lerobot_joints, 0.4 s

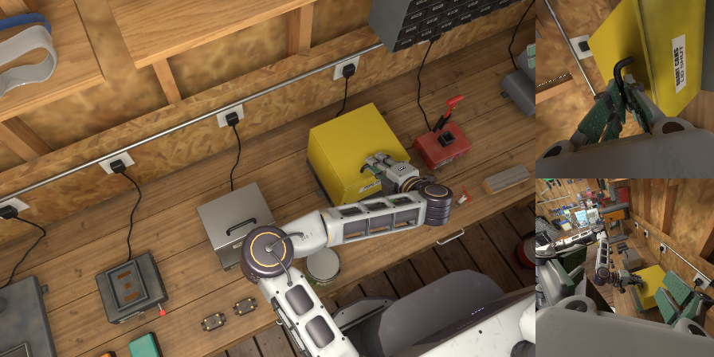R joints 53 59 4 103 -50 94 3, 446 -314 616, 19 92 -35, 83 -33 -44, 112. L joints 93 15 -98 116 -144 95 12, 535 -78 260, 82 2 -57, -57 1 -82, 9. Torso joints 440. Camera 195 372 1308, 37 -14 -92, -43 -90 -3
{"right_j1.pos": 53.0, "right_j2.pos": 59.2, "right_j3.pos": 3.5, "right_j4.pos": 102.9, "right_j5.pos": -50.3, "right_j6.pos": 94.2, "right_j7.pos": 3.3, "right_grip.pos": 100, "left_j1.pos": 93.2, "left_j2.pos": 14.9, "left_j3.pos": -98.2, "left_j4.pos": 116.1, "left_j5.pos": -144.3, "left_j6.pos": 95.3, "left_j7.pos": 12.2, "left_grip.pos": 8, "t1.pos": 439.7}

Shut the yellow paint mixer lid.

{"right_j1.pos": 53.1, "right_j2.pos": 59.1, "right_j3.pos": 3.4, "right_j4.pos": 102.8, "right_j5.pos": -50.4, "right_j6.pos": 94.2, "right_j7.pos": 3.3, "right_grip.pos": 100, "left_j1.pos": 93.0, "left_j2.pos": 15.0, "left_j3.pos": -98.2, "left_j4.pos": 115.6, "left_j5.pos": -144.6, "left_j6.pos": 95.0, "left_j7.pos": 12.5, "left_grip.pos": 21, "t1.pos": 439.6}
